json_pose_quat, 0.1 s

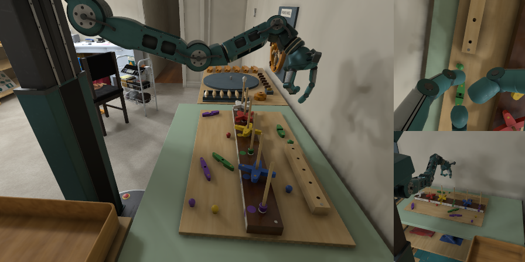R 742 2 204, 13 -31 -94, -93 30 -23, 10, tips 0 0 153, 17 10 113, -17 10 113. Base. Camera 476 -694 476, -10 85 -51, 99 11 -1
{"arm": {"position": [0.742, 0.002, 0.204], "rotation": [0.036, 0.568, -0.804, 0.169], "gripper": 0.010, "thumb": [0.000, 0.000, 0.153], "index": [0.017, 0.010, 0.113], "middle": [-0.017, 0.010, 0.113]}, "base": [0.000, 0.000, 0.000]}

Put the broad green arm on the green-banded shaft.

{"arm": {"rotation": [0.036, 0.568, -0.805, 0.168], "gripper": 0.024, "thumb": [0.000, -0.021, 0.159], "index": [0.027, 0.015, 0.133], "middle": [-0.026, 0.015, 0.133]}}
